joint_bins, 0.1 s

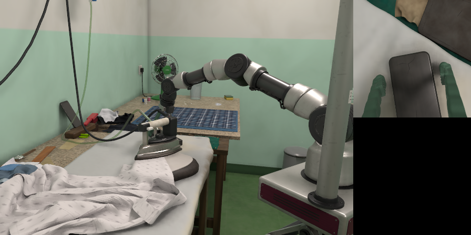R joints -2 66 29 50 -36 51 -152, 811 159 29, 33 4 -94, 1 -100 -4, 96. Torso joints 179. Camera -440 914 474, 80 -55 -24, -56 -83 2

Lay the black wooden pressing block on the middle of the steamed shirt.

127 130 129 122 131 144 125 255 128
